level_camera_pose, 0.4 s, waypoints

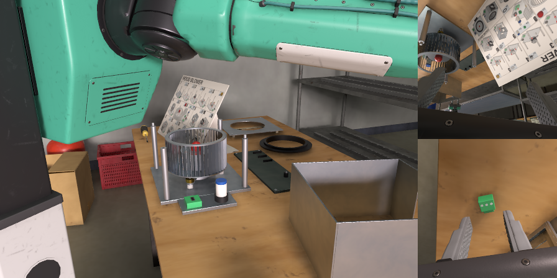R 598 376 525, -20 95 23, -75 0 -66, 42. L -249 55 1279, 56 79 -23, 56 -16 81, 110. Base. Camera 439, -1 30 95, 100 3 0
R650594381480595523425500434042 L438514570556579477556484581110 B500500500

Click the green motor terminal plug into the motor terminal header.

R650596381479595523426500433042
